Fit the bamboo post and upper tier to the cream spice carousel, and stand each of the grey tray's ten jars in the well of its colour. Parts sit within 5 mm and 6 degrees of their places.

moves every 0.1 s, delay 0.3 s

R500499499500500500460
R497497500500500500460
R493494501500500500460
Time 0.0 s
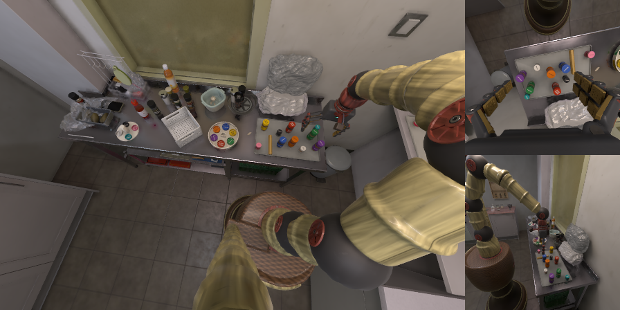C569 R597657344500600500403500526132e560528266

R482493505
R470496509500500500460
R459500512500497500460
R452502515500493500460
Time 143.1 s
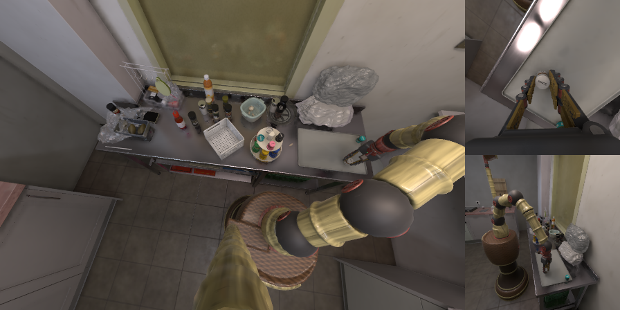C569 R672717330500600500443500582032e615571287

R456476521500496501500
R455477522500494501500
R455478522500492501500
R454478522500489501500
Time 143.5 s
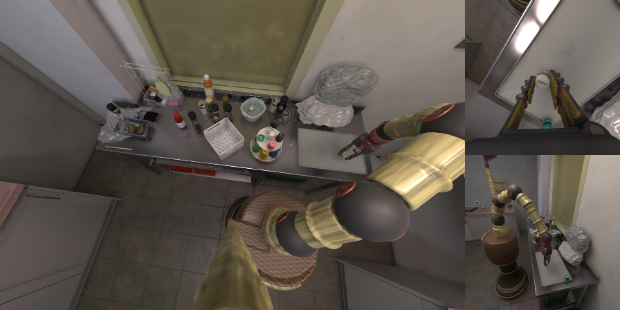C569 R659707336501600500442500582032e606562288

R453479521500487501500
R453479522500486501500
R454479522500485501500
R454479521500485501500
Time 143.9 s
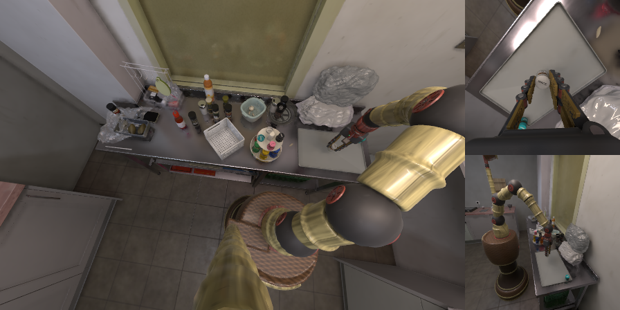C569 R640698346501600500431501573032e593555290

R453479520501485501500
R453479520501485501500
R453479519500485501500
R452479518500485501500
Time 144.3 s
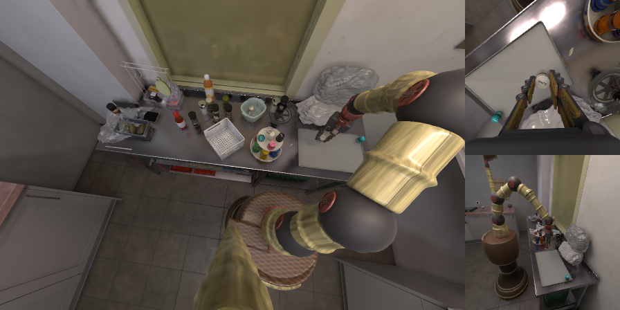C569 R620690355501600500417501556032e581549291

R451480516500484501500
R451480514500484501500
R451479511500485501500
R451479508500486501500
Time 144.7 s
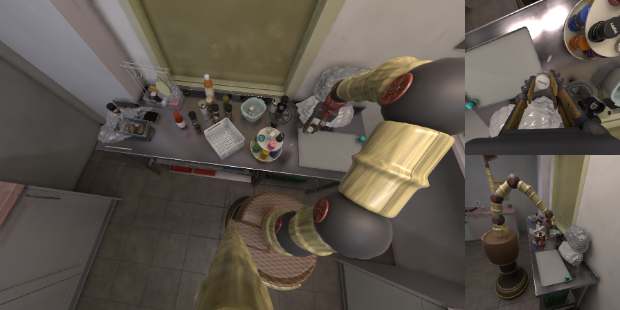C569 R600682363501600500407501537032e570544290

R450479505500487501500
R449481500500489501500
R450486497500491501500
R451494495500494502500
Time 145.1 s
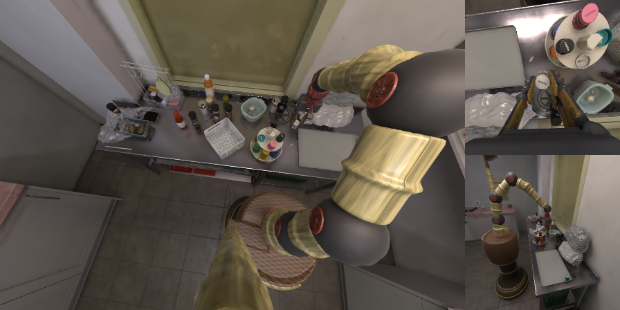C569 R579673368501600500401501516032e560540287

R459505496500497502500
R472518497
R485523498500499501500
R494519499
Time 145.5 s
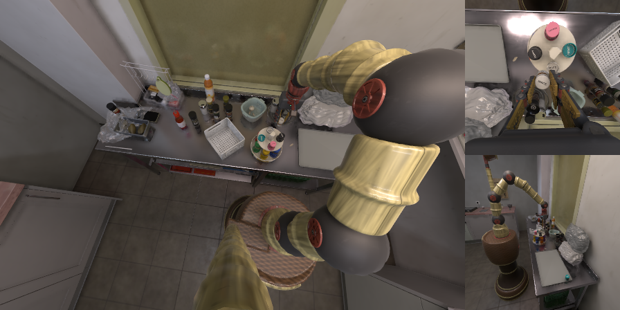C569 R558669367500600500400500505032e552537284

R499509499
R500502497
hold
hold
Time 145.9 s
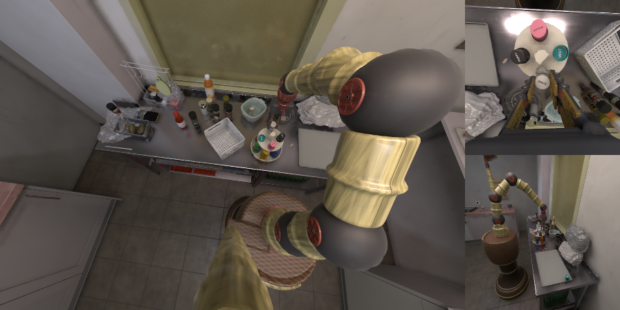C569 R552678367500600500400500503032e550539287

hold
R501499500
hold
hold
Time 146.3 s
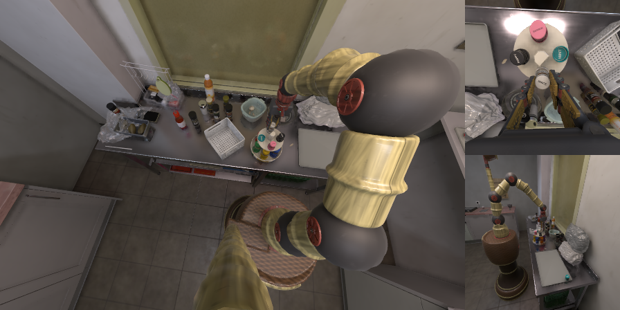C569 R551678367500600500400500503032e549540288

hold
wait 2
R502498498
R503498498
hold
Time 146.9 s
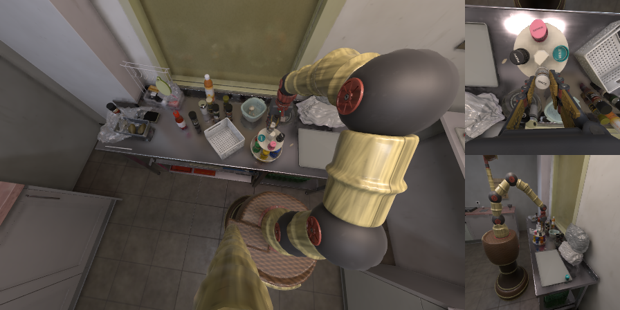C569 R551678367500600500400500503032e549540288

hold
hold
R500500499
R501502499
R501503499
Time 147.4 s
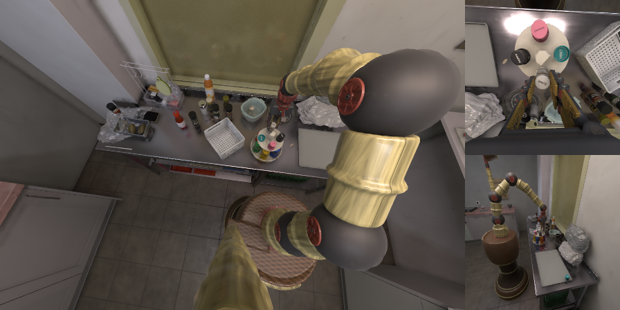C569 R552678367500600500400500503032e550540287

R501504499
R501504498
R501504498
R501504499
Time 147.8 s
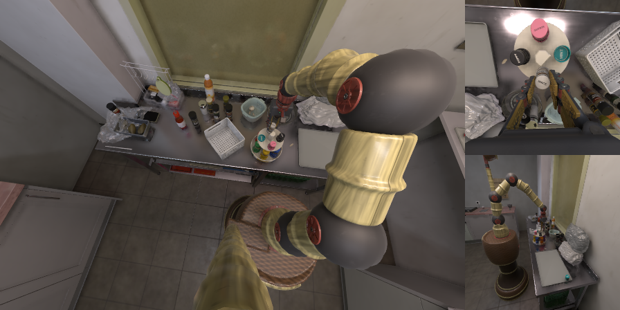C569 R552680367500600500400500503032e550540288

R500504499
R499503499
R499502500
hold
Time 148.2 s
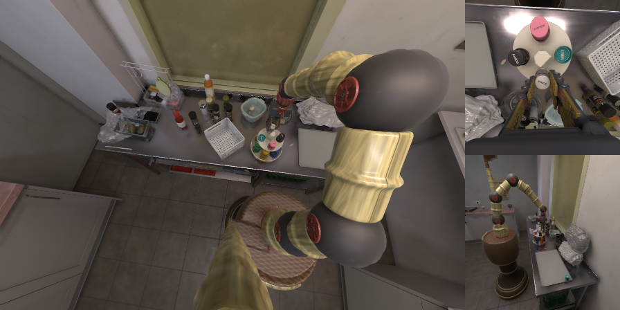C569 R552683367500600500400500503032e550541290

hold
hold
R501498498500500500515
hold
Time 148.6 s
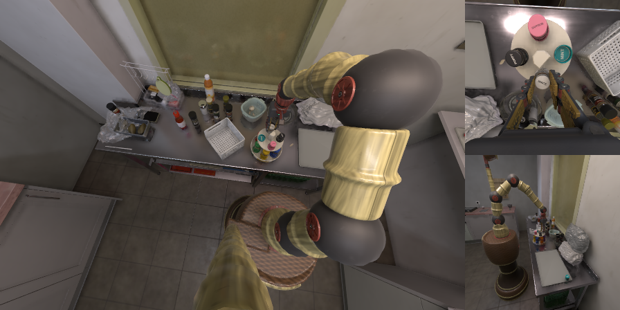C569 R552684367500600500400500503032e550542291

hold
hold
hold
hold
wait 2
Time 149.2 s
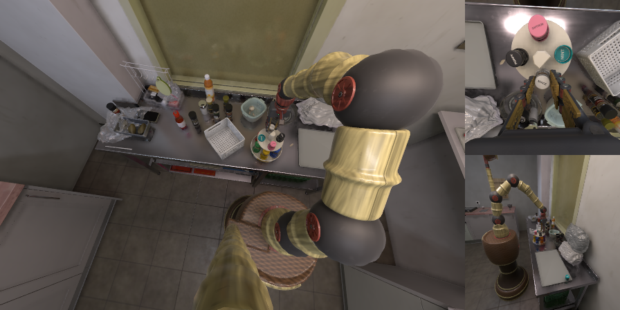C569 R552684367500600500400500503039e550542291

R500496499
R500491499
R502481499
R504470499
R512464499
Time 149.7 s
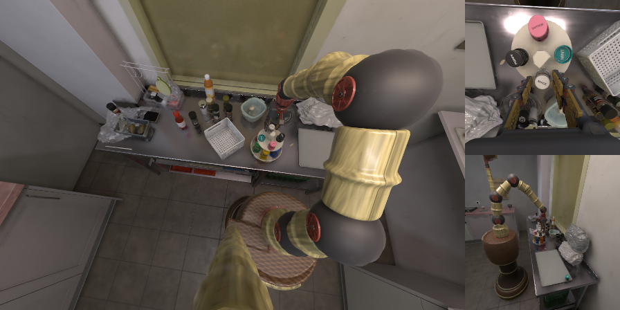C569 R552684367500600500400500503047e550542291

R525464498500501500500
R539470499500502500500
R548480499499503500500
R552489499499504500500
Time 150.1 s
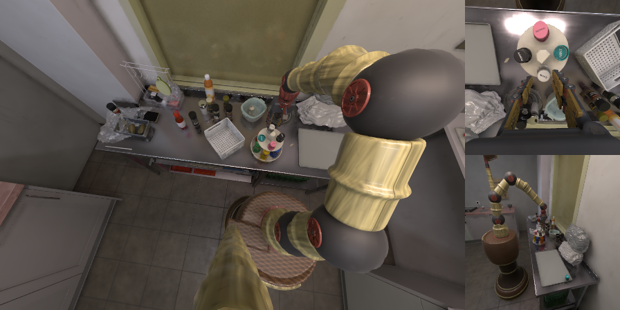C569 R554673367500600500400500503047e550538285

R553495499500505499500
R553498498500507499500
R553502497500509499500
R554504498500510499500
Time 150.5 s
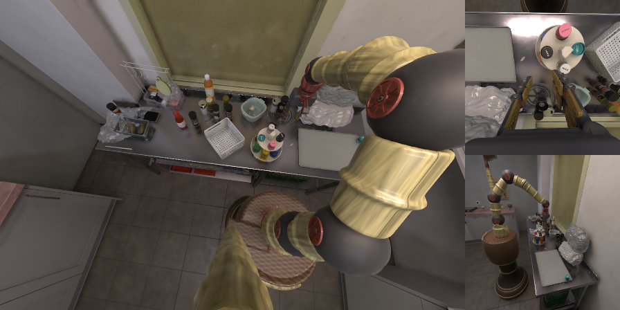C569 R572664367499600500400499508047e556536282

R554506498500511499500
R554507498500511499500
R553508498500511499500
R553508499500511499500
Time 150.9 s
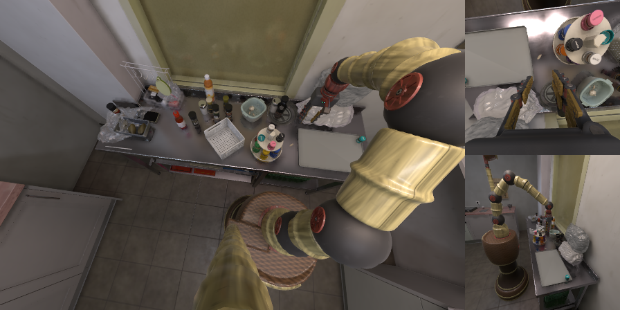C569 R595664367499600500402499520047e565538284

R553509499500511499500
R552510498500511499500
R552511498500512499500
R552511499500512498500
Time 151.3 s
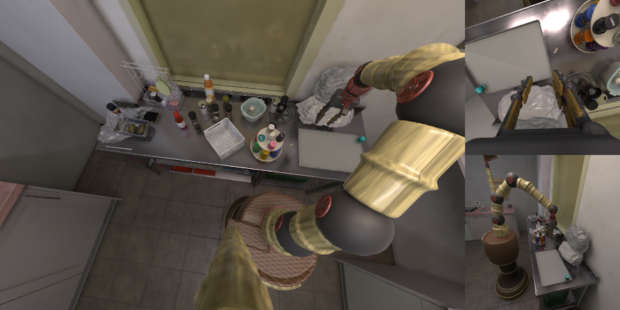C569 R618668367499600500407499536047e575543289

R551511499500511498500
R551511499501511499500
R551511499501511499500
R551511499500511499500
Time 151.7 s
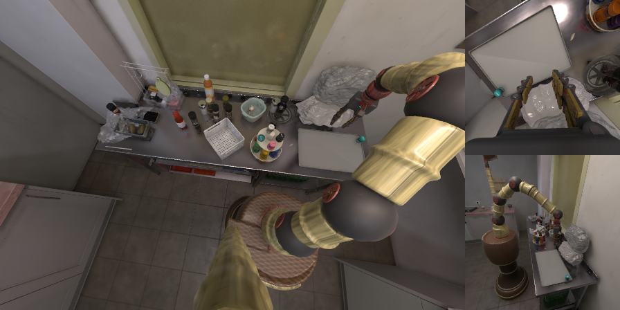C569 R640673366499600499414499551047e587550293

R550511499500511499500
R550512499500511499500
R550513499500510498500
R548517499500508498500
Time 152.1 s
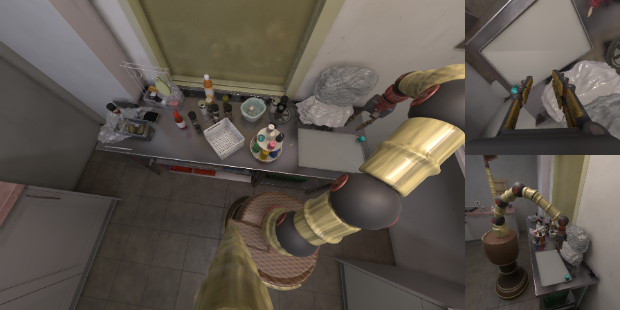C569 R663678366499600500423499564047e600560297

R547521499501506499500
R544526499501505499500
R539531500
R530534500500502499500
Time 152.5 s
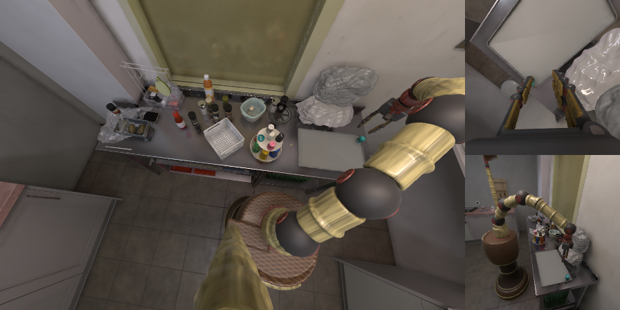C569 R684685366499600499434500575047e614573300

R520534500
R510529499
R503519500
R499509500
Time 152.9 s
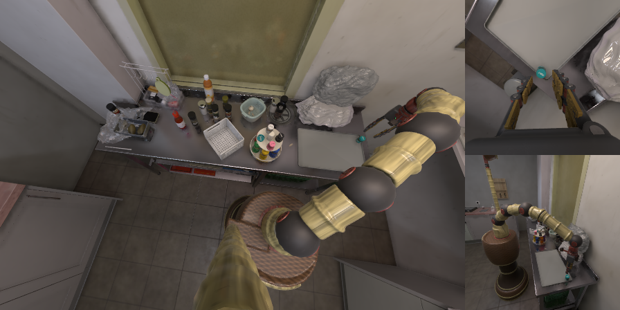C569 R701698366499600499438500578047e625592303

hold
hold
hold
hold
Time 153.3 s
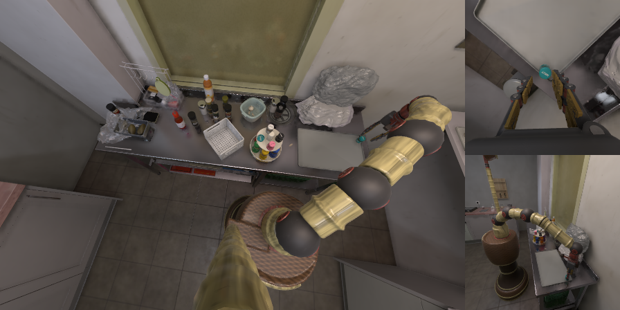C569 R705708366499600499438500578047e628600304

hold
hold
hold
R496497499
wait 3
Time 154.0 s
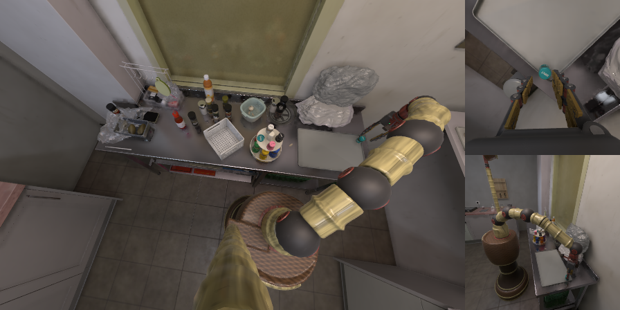C569 R705708366500600500438500578047e628600304

R496503500
R493508500
R493516500
R495519500
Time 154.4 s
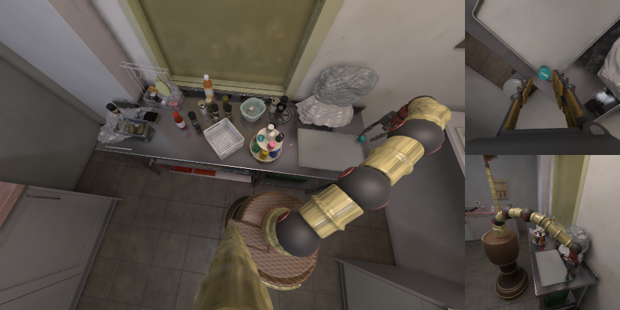C569 R704708366500600500438500578047e628600304

R496518499
R498512499
R499505499
hold
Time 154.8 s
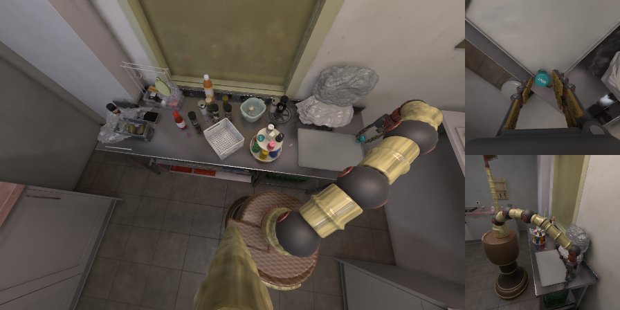C569 R702716366499600499438500578047e628603305

hold
hold
hold
R498498499500500499479
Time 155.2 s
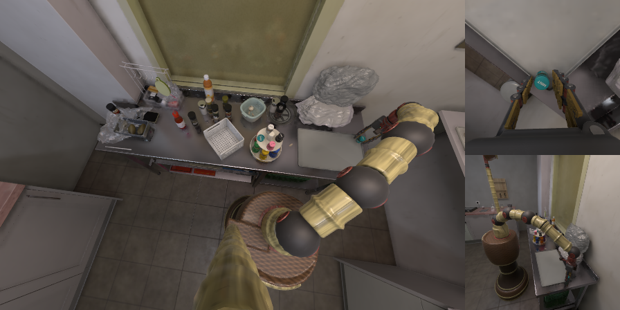C569 R702719366500600500438500578047e628605305

hold
hold
hold
R499498499
hold
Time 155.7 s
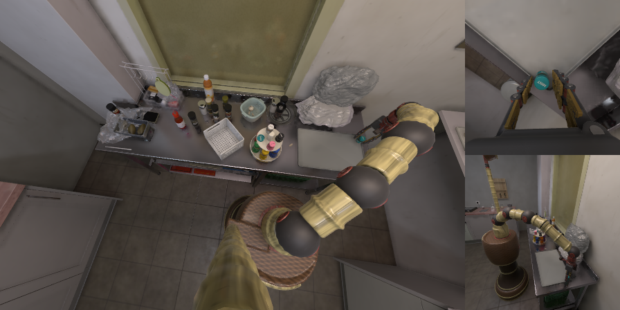C569 R702719366500600500438500578047e628604305

hold
hold
hold
hold
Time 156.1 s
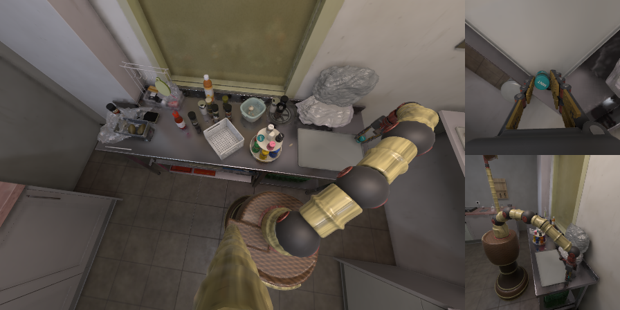C569 R702719366500600500438501578033e628604305

R498497499
R498492499
R499485499
R499473499
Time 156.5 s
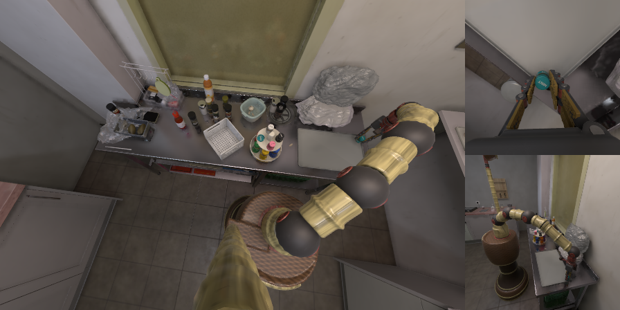C569 R702719366500600500438501578032e628604305

R498462499
R492453499
R484451498
R471456497500500501500
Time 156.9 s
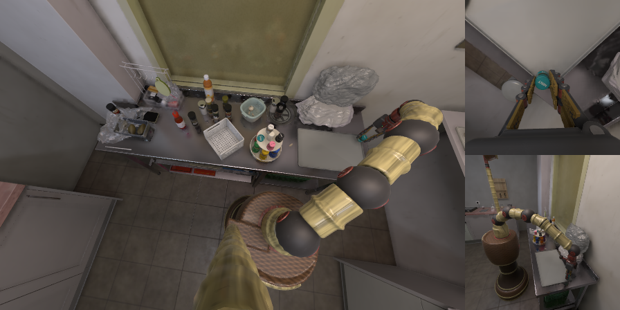C569 R702713366500600500438501578032e627601305

R459465497
R450475496
R447481495499501500500
R446485495
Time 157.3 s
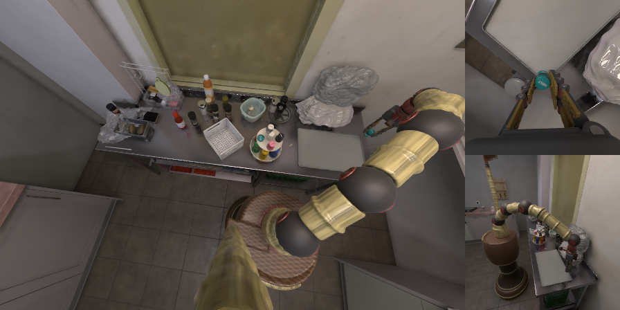C569 R696694366501600500438500578032e621584302

R446486495500502501500
R446486496
R446485496500502501500
R446485495499502501500
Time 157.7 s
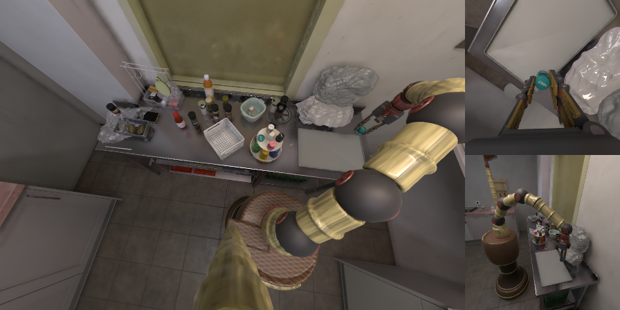C569 R675686364501600500439501579032e608567298

R445486495499502501500
R446486496500502501500
R446486496500502501500
R446486496500502501500
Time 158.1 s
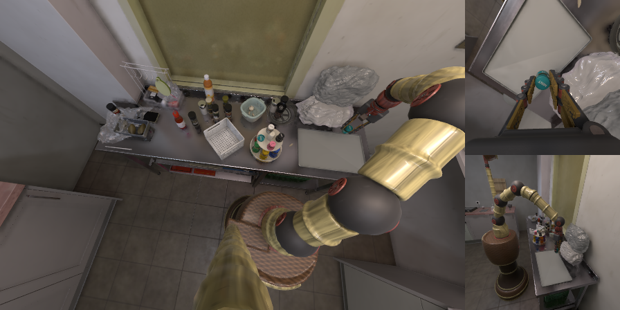C569 R652681363501600500441500581032e594555294

R446486495
R446486495500502501500
R447485496
R447486496499502501500
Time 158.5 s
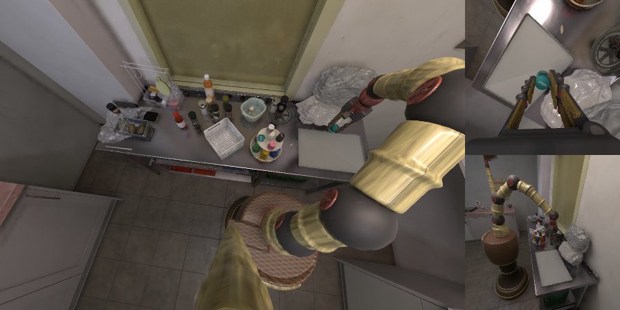C569 R630675361501600500443500582032e581545289

R447486496499502501500
R447486496500502501500
R447486496500502501500
R447487495500502501500
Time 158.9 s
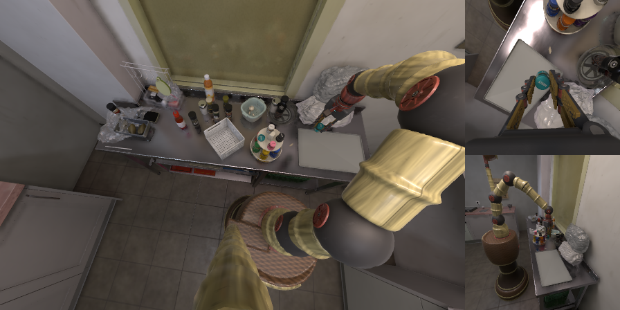C569 R607670359501600500445500584032e569539283

R447487496500502501500
R447488496
R447489496500501501500
R447491495500502501500
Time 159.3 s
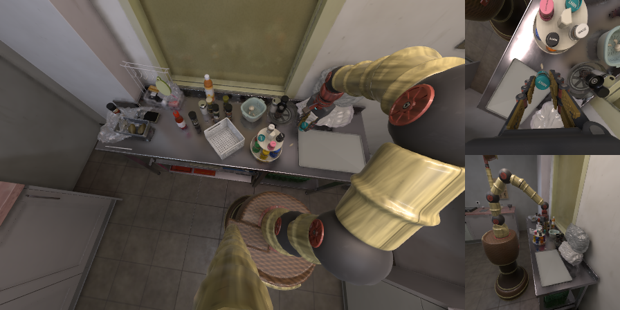C569 R584664358501600500448500585032e559534275

R447493495
R448498496
R452504496
R463515497
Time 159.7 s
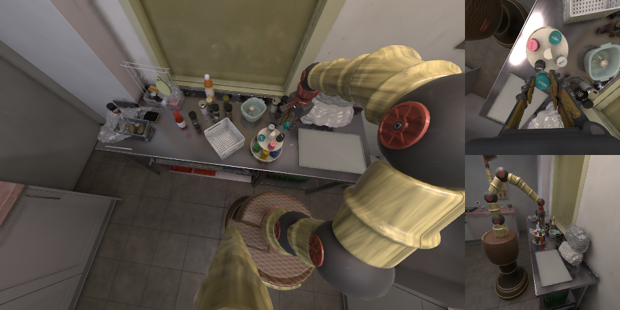C569 R561660356502600500450500587032e551531270

R476525497500501501500
R489532498
R498533499
R501526499
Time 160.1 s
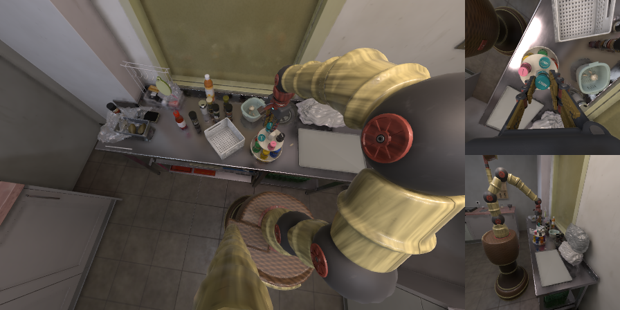C569 R542663355502600500450500587032e546531270

R501516499
R500506498
hold
hold
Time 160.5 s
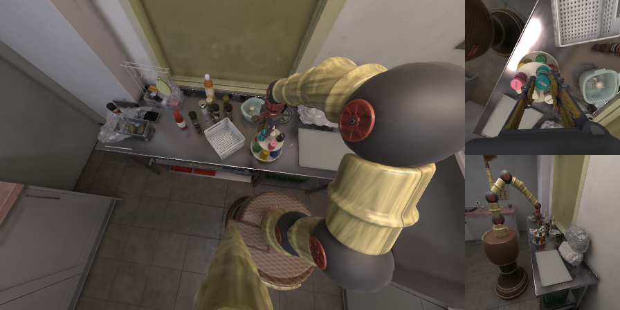C569 R539676354501600500451500587032e545536277

hold
hold
hold
hold
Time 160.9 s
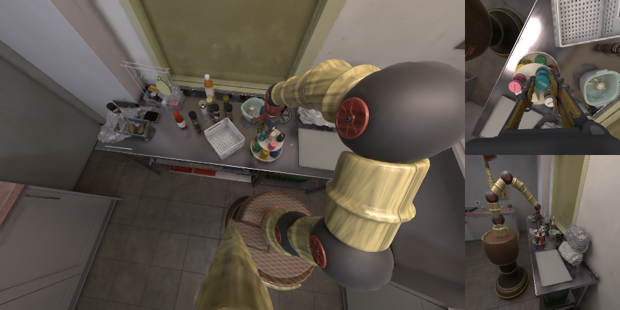C569 R538678354501600500451500587032e545536278

R503499499
hold
hold
hold
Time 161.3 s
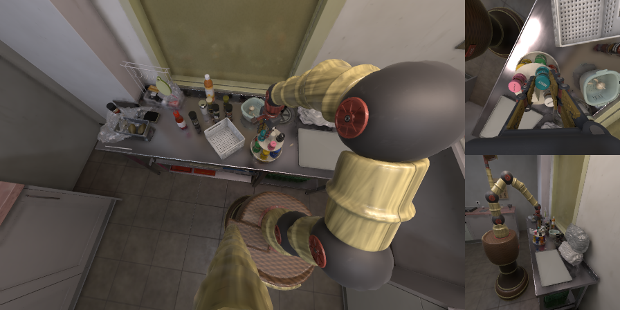C569 R538678354501600500451500587032e545536278

R501499498
R501501498
R500503498
R500504499
R500504499
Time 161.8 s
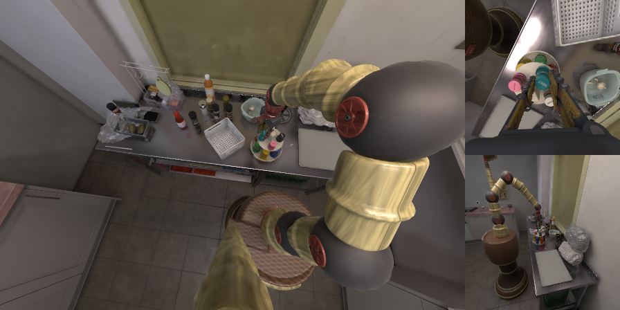C569 R539679354501600500451500587032e545536279

R500504499
R501504498
R501504498
R500504499
